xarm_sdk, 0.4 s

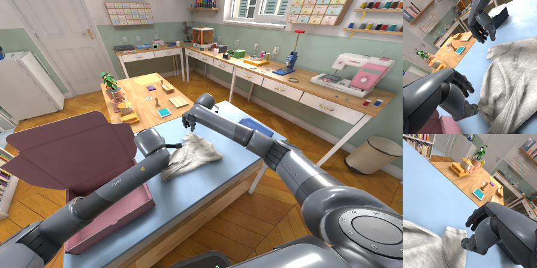R 712 -100 86, 0 1 -100, 90 43 0, 28, tips 17 25 124, 26 69 125, 6 69 125, -15 69 121. L 551 59 84, -1 6 -100, -100 0 1, 26, tips 17 -25 123, 25 -68 125, 6 -68 124, -14 -68 121. Base. Head -14 43. Camera 131 -20 579, 71 -18 -68, -25 -97 0
right.set_servo_cartesian([712.1, -100.4, 86.2, 179.7, -0.3, 115.8])
right.set_gripper_position(247)
right.move_thumb(16.7, 24.6, 123.7)
right.move_index(25.5, 68.9, 124.9)
right.move_middle(5.6, 69.0, 124.7)
right.move_ring(-14.6, 69.3, 121.0)
left.set_servo_cartesian([550.8, 58.9, 84.4, 179.5, 3.6, -89.9])
left.set_gripper_position(231)
left.move_thumb(16.9, -25.4, 123.3)
left.move_index(25.4, -68.2, 124.7)
left.move_middle(5.6, -67.9, 124.3)
left.move_ring(-14.5, -68.4, 120.9)
base.move(0.0, 0.0, 0.0)
head.move(-14.3, 43.0)

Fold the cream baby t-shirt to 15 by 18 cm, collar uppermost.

right.set_servo_cartesian([721.8, -97.6, 79.7, 179.5, -0.2, 109.4])
right.set_gripper_position(244)
right.move_thumb(16.8, 25.1, 123.6)
right.move_index(25.9, 68.3, 124.9)
right.move_middle(5.6, 68.2, 124.7)
right.move_ring(-14.7, 68.5, 121.0)
left.set_servo_cartesian([543.2, 60.1, 78.2, 179.3, 2.8, -95.1])
left.set_gripper_position(220)
left.move_thumb(16.9, -26.4, 123.3)
left.move_index(25.0, -67.6, 124.7)
left.move_middle(5.6, -67.9, 124.2)
left.move_ring(-14.1, -67.9, 120.9)
head.move(-14.2, 42.9)
